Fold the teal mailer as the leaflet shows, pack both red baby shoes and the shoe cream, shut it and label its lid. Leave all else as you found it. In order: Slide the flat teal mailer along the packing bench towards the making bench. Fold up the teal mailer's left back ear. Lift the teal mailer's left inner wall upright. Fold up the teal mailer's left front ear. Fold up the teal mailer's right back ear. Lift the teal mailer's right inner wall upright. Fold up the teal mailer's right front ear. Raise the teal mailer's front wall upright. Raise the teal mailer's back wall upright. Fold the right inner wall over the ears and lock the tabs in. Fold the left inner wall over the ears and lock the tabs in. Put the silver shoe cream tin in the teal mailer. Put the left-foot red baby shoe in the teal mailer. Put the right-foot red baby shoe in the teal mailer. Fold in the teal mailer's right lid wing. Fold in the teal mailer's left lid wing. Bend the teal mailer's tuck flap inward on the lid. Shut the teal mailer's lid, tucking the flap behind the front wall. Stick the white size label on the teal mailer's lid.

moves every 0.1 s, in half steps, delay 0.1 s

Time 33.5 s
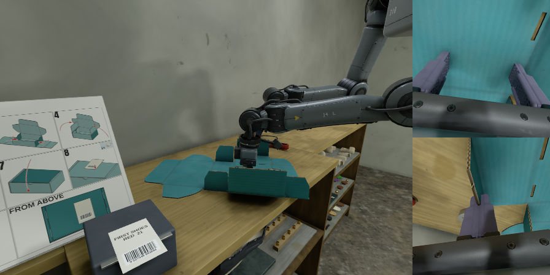C516 R553572471473594519479513403003e657515476 L533586407497600501477500403090e608513358

R500492498502500500500
R495476493
R493454484504500499500
R492438476
R491434462502500500500
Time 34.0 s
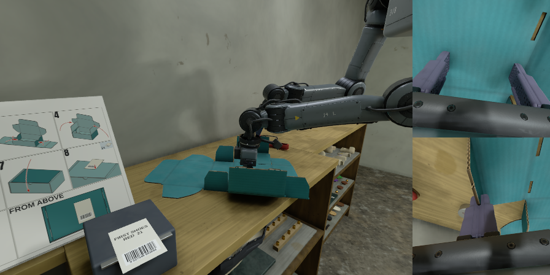C516 R552564469473594522479517404003e654514480 L532586407497600501477500403090e608513358

R490438447502500500500
R488448437502500500500
R487462432502500500500 L509518496
R487476440
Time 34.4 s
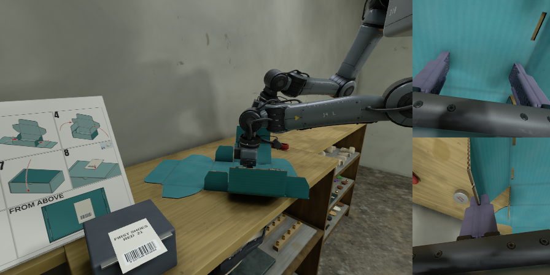C516 R550552458474593526479521404003e643511482 L532586407497600501477500403090e608513358

R490488455500500500500
R494496477
R500500498498500502540
R505506525493502503540
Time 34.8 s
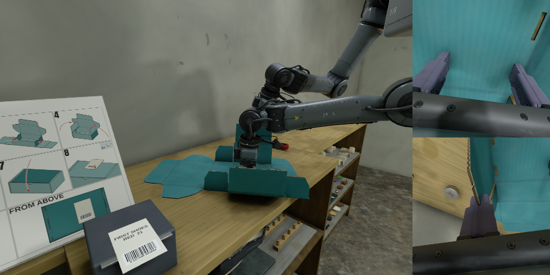C516 R548550450474593527480522405003e639510481 L532586407497600501478500403090e608513358

R509514547489502502540
R513524558485500503536
R520530557481500504500
R534526545473500505500
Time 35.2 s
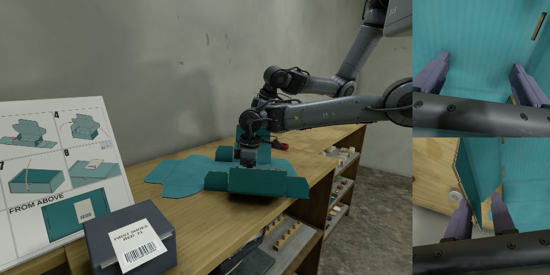C516 R550553461473594518479513403043e653515475 L532586407497600501478500403090e608513358

R549514532466500508460
R578516517475500505460
R606516500493500497460
R606530488503500493460
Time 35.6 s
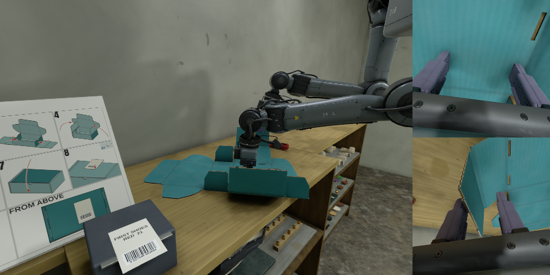C516 R563557467469595499479492403036e672517453 L532586407497600501478500403090e608513358

R588556486506500491471
R565584490506500491500e550492524
R541604498506500491500e520496512
R522596500503500493500
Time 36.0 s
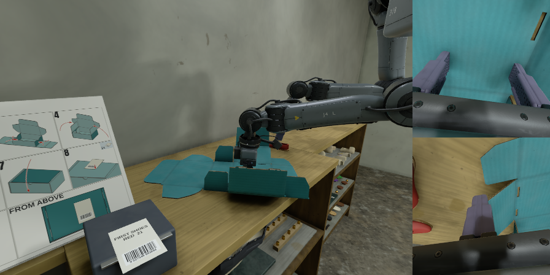C516 R579569464475597503479497402000e684515457 L532586407497600501478500403090e608514358

R510572500
R504546499
R502528498
R501514494
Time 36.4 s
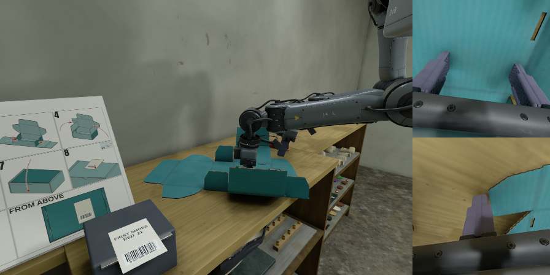C516 R582586464478597504479500402000e683515456 L532586407497600501478500403090e608513358

R500506488
R499504484
R498504479
R498498479
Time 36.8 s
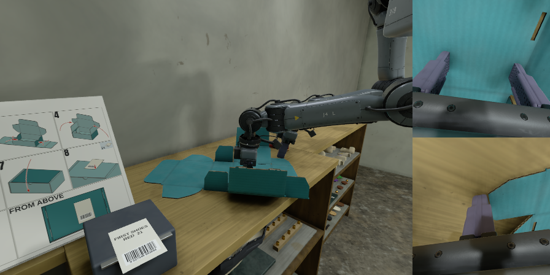C516 R582587464478597505478500402000e682515457 L532586407497600501478500403090e608513358

R499492484
R497482485499500504500
R494472487
R494464480498500508500
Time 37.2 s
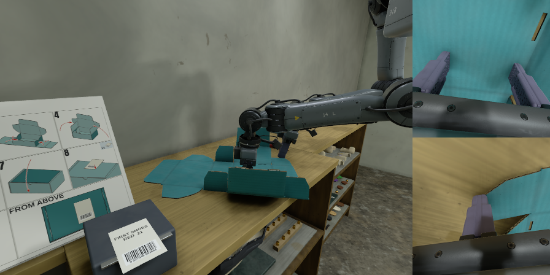C516 R582585462478597506478501402000e683515458 L532586407497600501477500403091e608514358

R493458474500500510500
R491458464500498510500
R487464451500498510500
R485474438498500510500
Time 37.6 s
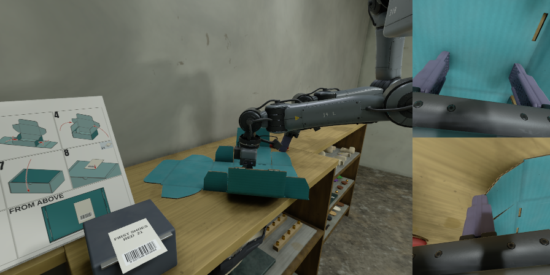C516 R581576459473596507479501402000e685515464 L532586407497600501477500403091e608513358

R483488428
R487504428
R490512437498500498500
R492528446497500493500
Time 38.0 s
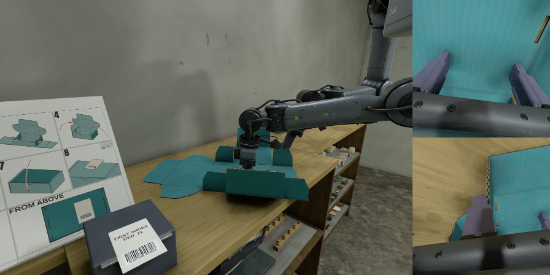C516 R577573444470595507479500402000e675516471 L532586407497600501476500403091e608514358

R495542454498500491500
R500546469498500489500
R501544482498500489500
R502534492497500493500
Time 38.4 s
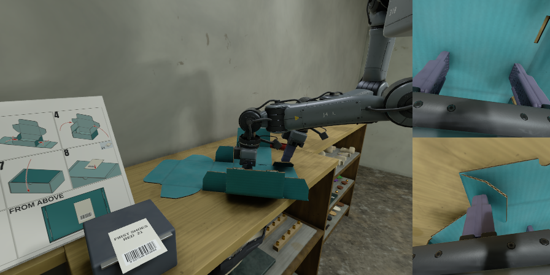C516 R576581435475597506479500402000e671517465 L532586407497600501476500403091e608513358

R502518498
R506488509501500504500
R508458520502500511500
R508428524503500515500
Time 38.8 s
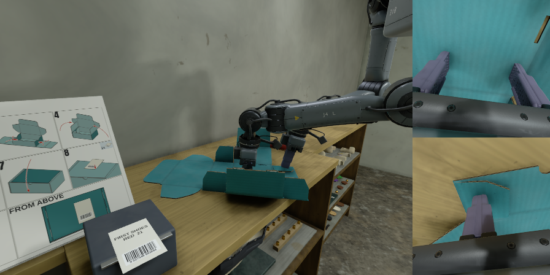C516 R575583435477597505479500402000e671517462 L532586407497600501476500403091e608513358

R506412520504500519540
R516434511510478512540
R532478504519444496540
R539502499525424486540
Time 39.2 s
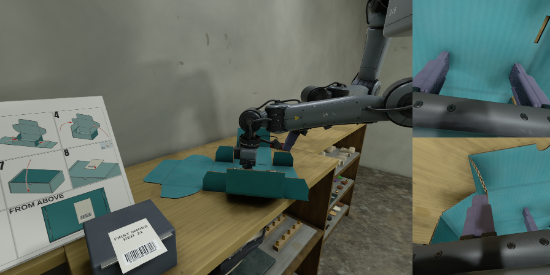C516 R577568439465594507485502401000e672514479 L532586407497600501476500403091e608513358

R541506498525420486540
R543508498523420486500
R543508498523418486500
R541508498521418486500
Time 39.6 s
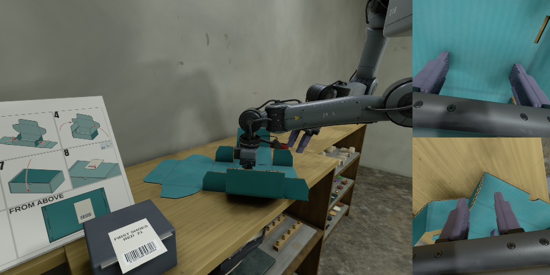C516 R586568438471595506544519412043e676512485 L532586407497600501476500403091e608513358

R539508499519420485500
R537518499517424487500
R533532500514432490500
R522546500509454494500
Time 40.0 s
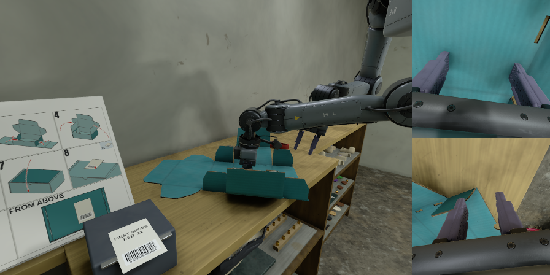C516 R594572438478597505591522465043e682511486 L532586407497600501476500403091e608513358

R510556502505480497500
R502544500
hold
R502502498
